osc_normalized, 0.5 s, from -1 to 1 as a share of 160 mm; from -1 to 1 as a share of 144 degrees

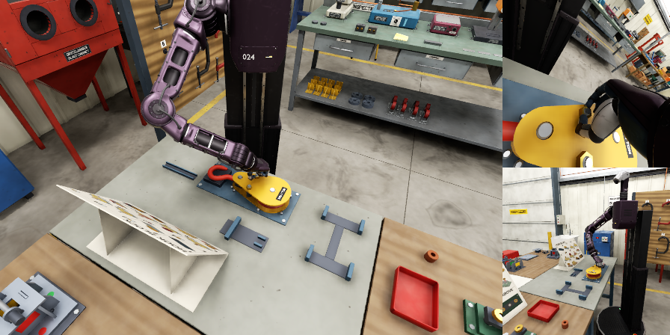R 247 2 61, 0 0 -100, -59 81 0, 6, tips 15 26 91, 15 53 92, 6 36 56, -8 34 51, -18 34 46. Base. Camera 918 -58 787, -70 4 -71, 4 100 2

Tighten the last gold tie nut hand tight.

[0.003, 0.005, 0.006, 0.002, -0.001, -0.420, 1.00, -0.008, -0.060, 0.041, -0.015, 0.050, 0.043, 0.000, 0.003, -0.012, 0.001, 0.003, -0.015, -0.003, 0.003, -0.016, 0.000, 0.000, 0.000]
